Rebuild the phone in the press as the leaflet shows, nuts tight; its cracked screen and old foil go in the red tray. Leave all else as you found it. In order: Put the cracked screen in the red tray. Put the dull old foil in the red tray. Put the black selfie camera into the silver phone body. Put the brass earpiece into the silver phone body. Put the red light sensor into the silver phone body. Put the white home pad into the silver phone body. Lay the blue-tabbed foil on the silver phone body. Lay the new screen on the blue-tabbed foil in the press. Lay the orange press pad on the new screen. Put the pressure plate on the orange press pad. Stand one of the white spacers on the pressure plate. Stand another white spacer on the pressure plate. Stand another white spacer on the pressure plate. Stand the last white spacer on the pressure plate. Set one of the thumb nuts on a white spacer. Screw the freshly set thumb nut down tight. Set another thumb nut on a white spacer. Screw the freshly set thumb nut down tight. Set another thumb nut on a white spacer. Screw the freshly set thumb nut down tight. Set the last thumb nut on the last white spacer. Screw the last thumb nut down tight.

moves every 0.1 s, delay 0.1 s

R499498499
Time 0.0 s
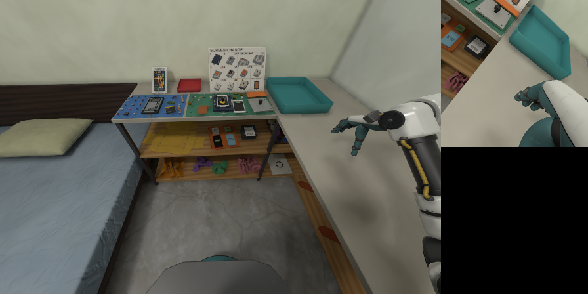C547 R615597346500600500498500600096t515488623i521606624m504606625r487607622l472604602e613588252 E499539

hold
R502498498500501500500
R505497497501503499500
R510496496501506498500
R514496495502508498500
R518494494502509497500
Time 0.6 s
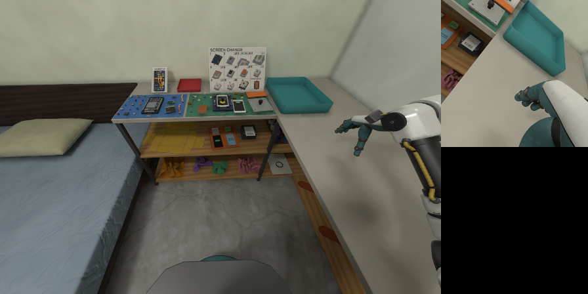C547 R618596345501600501504499600096t515488623i521606624m504606625r487607622l472604602e615587250 E499539

R520493493503510496500
R520490494504511496500
R520488495505511496500
R518485496505511495500
R516483497506510494500
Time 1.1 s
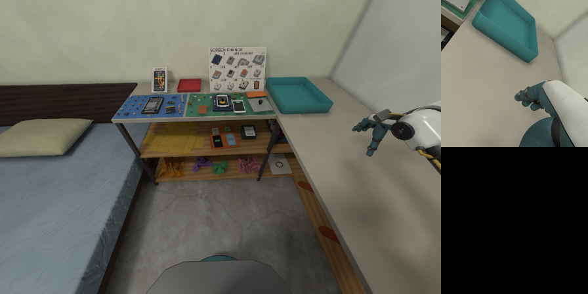C547 R629593343509599506522492597096t515488623i521606624m504606625r487607622l472604602e621576241 E499539

R511481500507508495500e511459485
R505480503507505495500e508457489
R498481507507504495500e504456494
R490484510506501496500
R482486513505499497500
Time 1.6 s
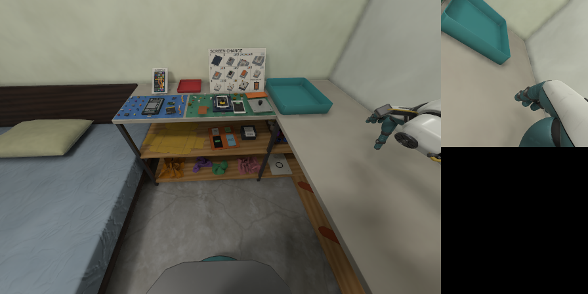C547 R633584345519597516532479592096t515488623i521606624m504606625r487607622l472604602e625555234 E499539

R475488515504497498500
R468495515503495499500
R462501514502493501500
R459507513500492503500
R455512511498492504500
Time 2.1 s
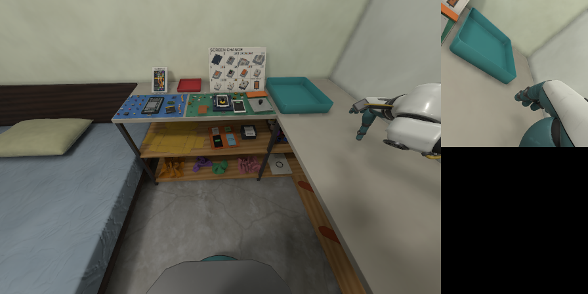C547 R618582353519596522523473594096t515488623i521606624m504606625r487607622l472604602e622531239 E499539

R453516509496492505500
R454518505495492505500
R457520502494492505500
R460521498494493505500
R464520496494494505500
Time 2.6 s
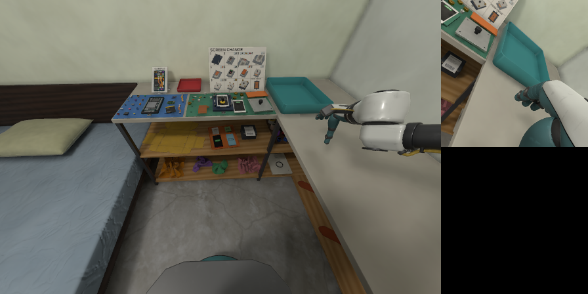C547 R595592356508598516512483598096t515488623i521606624m504606625r487607622l472604602e612515252 E499539

R469518495495495505500
R475514496495496504500
R482510496496498502500
R488506497498499501500
R494502497499499501500
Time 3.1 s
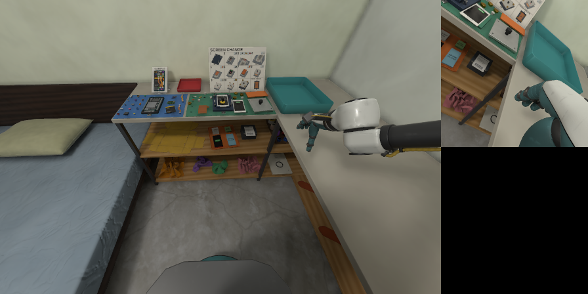C547 R582601354501600507506493600096t515488623i521606624m504606625r487607622l472604602e605511261 E499539

R498499498
hold
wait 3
R499497499
R498496498
hold
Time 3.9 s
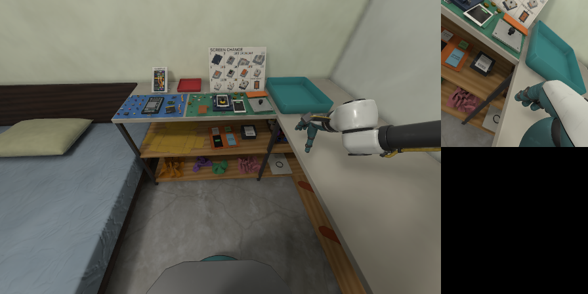C547 R581601354500600507505493600096t515488623i521606624m504606625r487607622l472604602e604511262 E499539

hold
hold
R500498500
R502497500501501500500
R505494499502502499500
R510492498502502499500
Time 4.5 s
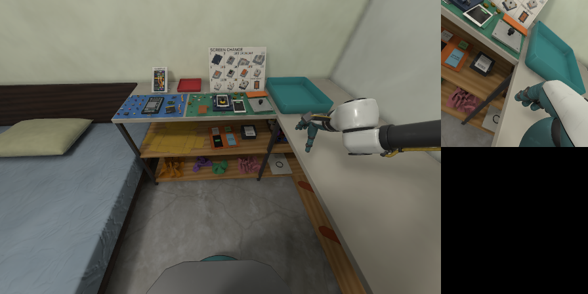C547 R582601354500600507506493600096t515488623i521606624m504606625r487607622l472604602e604511261 E499539

R515490498503503498500
R520488498504504498500
R523486497504505498500
R525486495503506498500
R527487493503507498500
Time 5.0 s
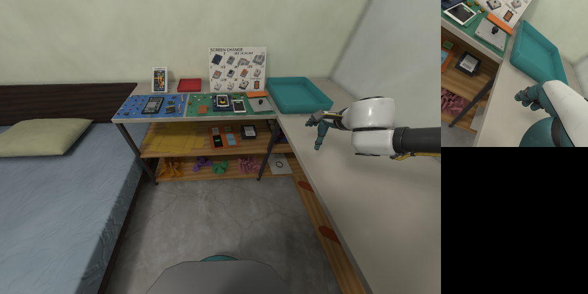C547 R591596354504599513511487599096t515488623i521606624m504606625r487607622l472604602e611515254 E499539

R528488491503507498500
R528491489502506498500
R526493487501506499500
R522497485500506500500
R518500484499505501500
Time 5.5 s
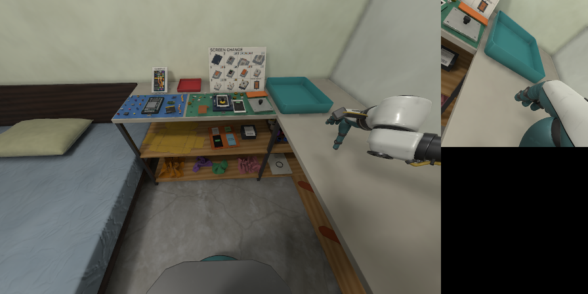C547 R605592349508598516522483596096t515488623i521606624m504606625r487607622l472604602e620527242 E499539

R513503484498503501500
R508505485497502502500
R502508486496500503500
R496509488495498504500
R489510490494495504500e498544499
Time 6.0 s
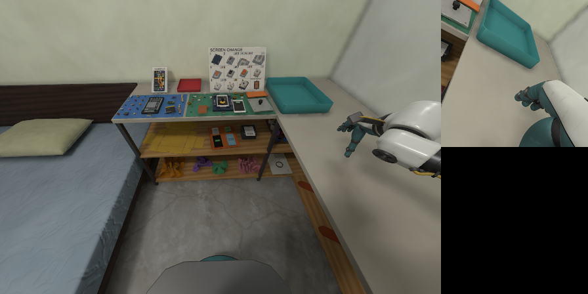C547 R611594342505599512528487595096t515488623i521606624m504606625r487607622l472604602e626552234 E499539

R484509491494494504500e494543503
R479509493495492504500e491545508
R476506495496490505500e490543512
R474505497496489505500
R473503498496488504500
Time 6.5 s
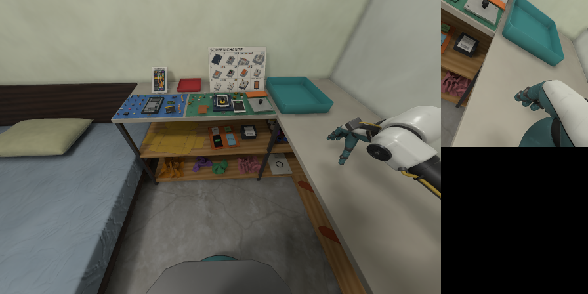C547 R603600338496600503516498599096t515488623i521606624m504606625r487607622l472604602e622575237 E499539

R472502498497488503500
R473499499498488503500
R475497499499489502500
R478497499499490502500
R481497499499492502500
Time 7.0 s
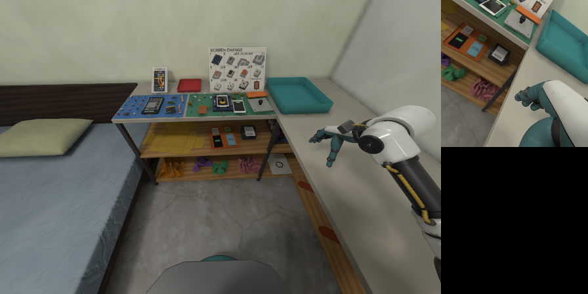C547 R590601337490599497495503600096t515488623i521606624m504606625r487607622l472604602e615590245 E499539

R485496499500493501500
R489497499500495501500
R494497500
hold
hold
